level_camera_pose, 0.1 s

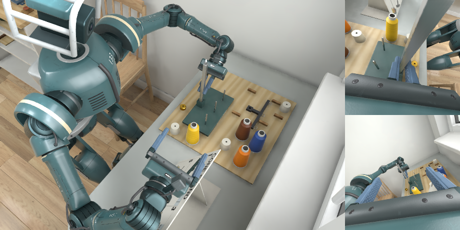R 26 635 358, 45 7 89, 83 34 -45, 110. L 119 884 763, -44 62 -65, -83 0 56, 13. Base. Camera 1770, -1 81 58, 100 1 0
R506659339545507589583534455110 L530721441456562435417500556013 B500500500

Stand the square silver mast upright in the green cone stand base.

L530723441457563435417500556000
